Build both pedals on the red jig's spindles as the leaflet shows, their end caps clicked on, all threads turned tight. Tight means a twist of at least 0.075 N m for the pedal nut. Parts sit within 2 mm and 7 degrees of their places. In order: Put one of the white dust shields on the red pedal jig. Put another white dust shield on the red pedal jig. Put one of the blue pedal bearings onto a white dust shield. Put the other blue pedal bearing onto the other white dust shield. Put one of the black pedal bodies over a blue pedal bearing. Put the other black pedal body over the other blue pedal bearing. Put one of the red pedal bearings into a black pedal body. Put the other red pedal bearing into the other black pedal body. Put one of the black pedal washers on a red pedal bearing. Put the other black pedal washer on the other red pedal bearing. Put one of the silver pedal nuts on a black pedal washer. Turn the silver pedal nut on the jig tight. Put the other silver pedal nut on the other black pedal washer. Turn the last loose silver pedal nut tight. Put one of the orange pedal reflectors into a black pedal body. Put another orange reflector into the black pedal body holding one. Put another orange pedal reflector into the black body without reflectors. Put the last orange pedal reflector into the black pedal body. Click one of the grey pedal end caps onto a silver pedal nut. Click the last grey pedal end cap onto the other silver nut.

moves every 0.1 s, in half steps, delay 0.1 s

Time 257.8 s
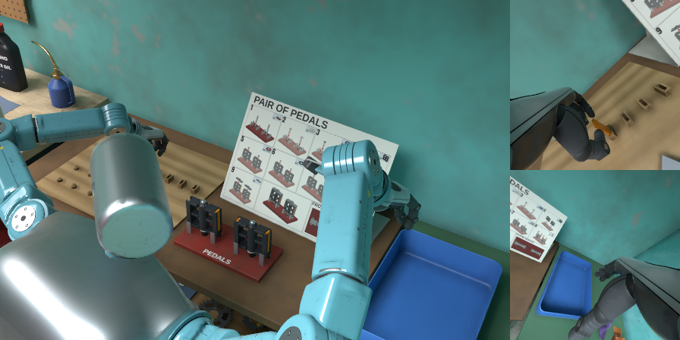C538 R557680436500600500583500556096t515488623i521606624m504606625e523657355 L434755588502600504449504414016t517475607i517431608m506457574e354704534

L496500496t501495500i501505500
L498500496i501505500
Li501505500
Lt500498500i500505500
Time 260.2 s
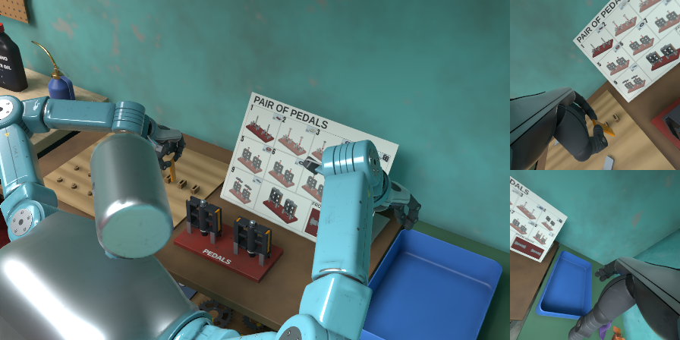C538 R557680436500600500583500556096t515488623i521606624m504606625e523657355 L454731549502600504448505414004t518468607i518441608m506456564e368687537

L542476420e562444497
L534482436
L522488459498502500500
L509496482
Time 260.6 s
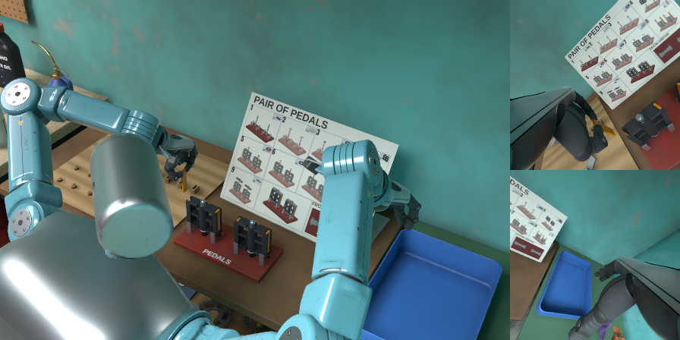C538 R558680436500600500583500556096t515488623i521606624m504606625e523657355 L462727534502600504448505415004t518468607i518441608m506456564e379678537

L502500496
hold
hold
hold
hold
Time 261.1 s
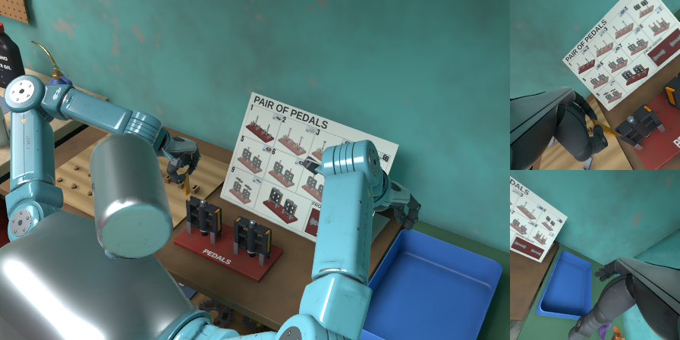C538 R557680436500600500583500556096t515488623i521606624m504606625e523657355 L463727533502600503448504415004t518468607i518441608m506456564e380678537

hold
L506502494
L513504489498498502500
L511508491
L504510496
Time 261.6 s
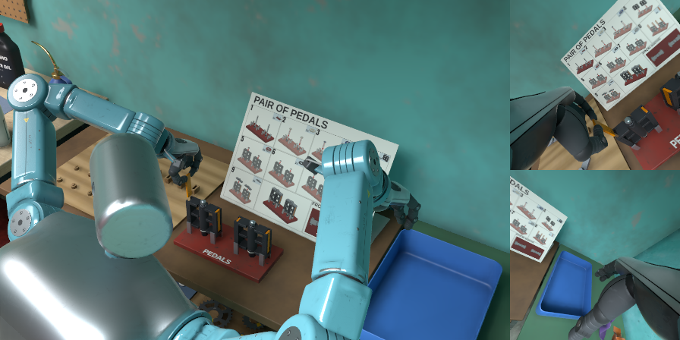C538 R558680436500600500583500556096t515488623i521606624m504606625e523657355 L464728531501600502448503414004t518468607i518441608m506456564e383677537

L500514500
L498514500
hold
L500504500
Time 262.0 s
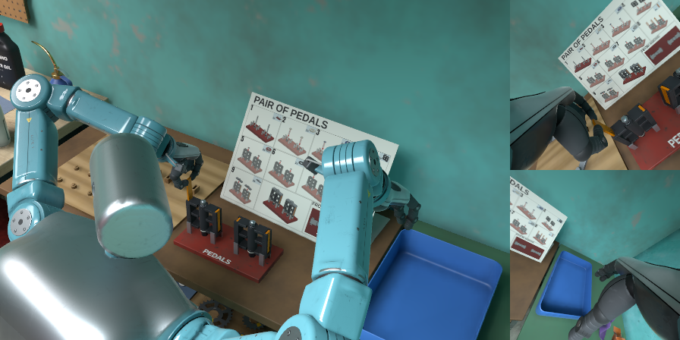C538 R558680436500600500583500556096t515488623i521606624m504606625e523657355 L464730531501600502448503414004t518468607i518441608m506456564e383678537

hold
L500500500
hold
L500510500i501505497
L500532500
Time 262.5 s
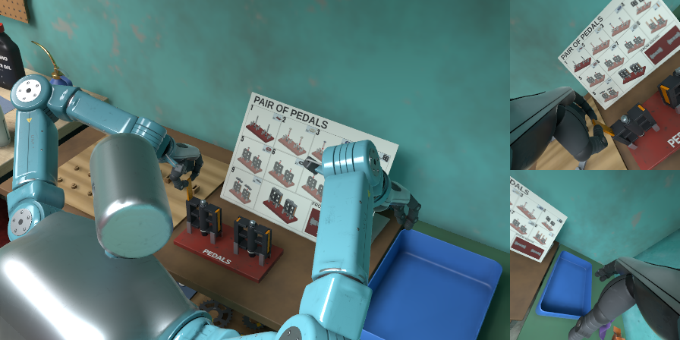C538 R557680436500600500583500556096t515488623i521606624m504606625e523657355 L464731531501600503448503414004t518468607i518441608m506456564e383678538

L500548500
L500552500e510516509
L500544500e506510506
L500528500
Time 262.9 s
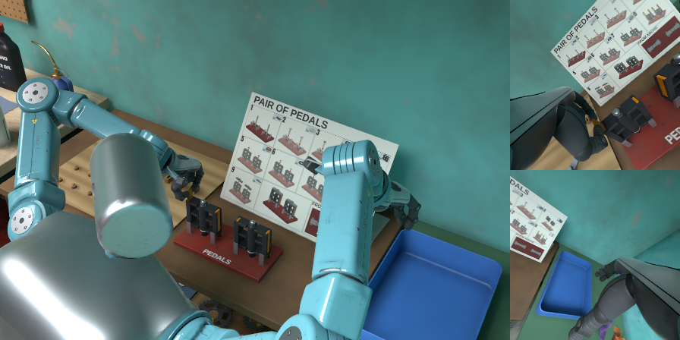C538 R558680436500600500583500556096t515488623i521606624m504606625e523657355 L464741531501600502448503414004t518468607i519441608m506456564e385681539

L500514500
L500506500
hold
hold
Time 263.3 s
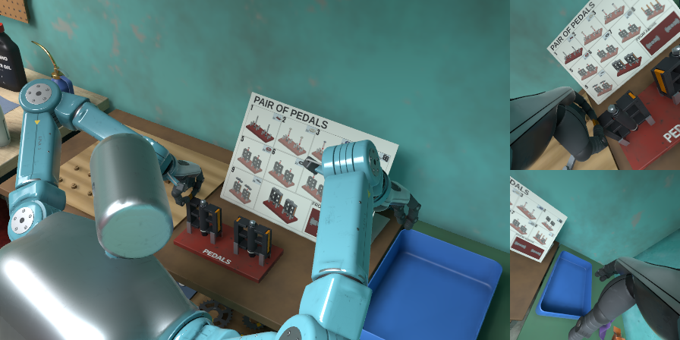C538 R557680436500600500583500556096t515488623i521606624m504606625e523657355 L464743531501600502448503414004t518468607i519441608m506456564e385682540

Lt499499499i500504498
Lt500499500i500501500
Lt500501500i500499500
L500496500t500502500i500499500
L500482500t500503500i500498499
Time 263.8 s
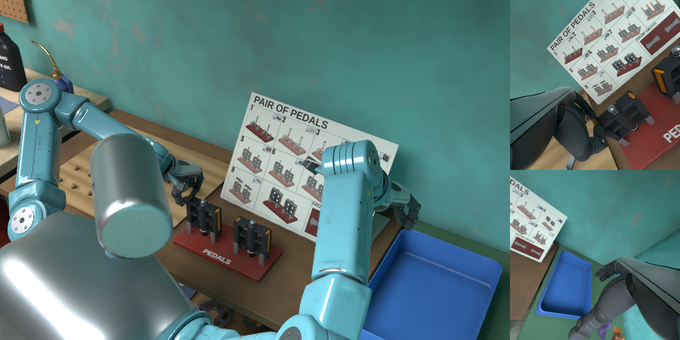C538 R557680436500600500583500556096t515488623i521606624m504606625e523657355 L464742531501600502448503414006t518469607i518439609m506456564e385682540

L496464504t500503500i500498500
L479450513t500506501i500493500m500500502
L463446524496500502500t499505500i499493500m500501505
L459454526m500500506
